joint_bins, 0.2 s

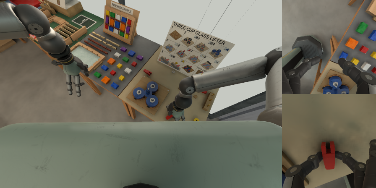R joints 80 42 -125 128 -61 -29 -44, 290 -207 23, -3 -3 -100, -83 -56 5, 20, tips 0 -20 144, 23 90 140, 0 18 146, -23 89 140. L joints 118 58 -126 121 -72 7 -44, 447 310 223, 0 0 -100, 97 -22 0, 39, tips 0 29 145, 23 -102 129, 0 -27 146, -23 -102 129. Torso joints 877. Base. Camera 116 0 721, 42 0 -91, -1 -100 0

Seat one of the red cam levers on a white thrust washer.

134 120 134 130 119 137 137 11 128 128 128 128 127 128 128 128 128 128 125 129 128 128 128 128 128 128 128 79 128 128 128 128 128 128 128 128 128 128 128 128 128 128 128 128
